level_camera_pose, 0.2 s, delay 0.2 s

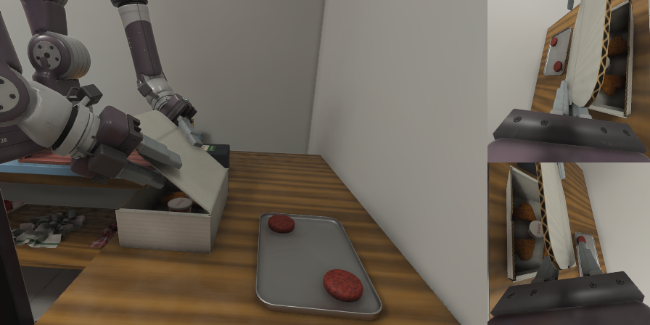R -125 150 417, 65 54 54, 66 -75 -5, 39. L -110 151 595, 57 56 -60, -67 74 4, 9. Base. Camera 284, 1 30 95, 100 -4 0
R469538354565554554566425495039 L473538399557556440433574504009 B500500500

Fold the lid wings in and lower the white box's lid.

R469537347565553555566425494042 L472538398558555440434575505008
